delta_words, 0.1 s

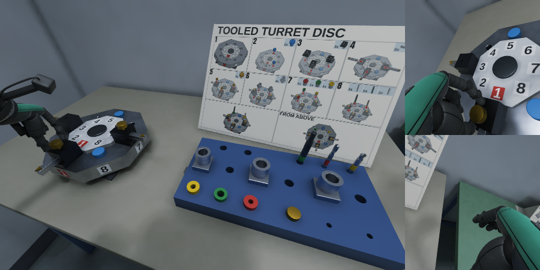R 473 78 85, -1 100 0, 67 0 74, 96, tips 15 -12 123, 21 106 124, 4 106 125, -13 107 122, -28 104 102. L -403 283 330, 0 100 0, 45 0 -89, 6, tips -1 -32 124, 32 -60 126, 7 -45 69, -10 -42 63, -22 -41 56. Base. Head 17 32. Camera 384, -3 65 76, 100 5 0

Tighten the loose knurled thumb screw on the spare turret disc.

R right 0 L right 0 open 10t509508500i491492500m500500499r500500500l501500499 B500500500
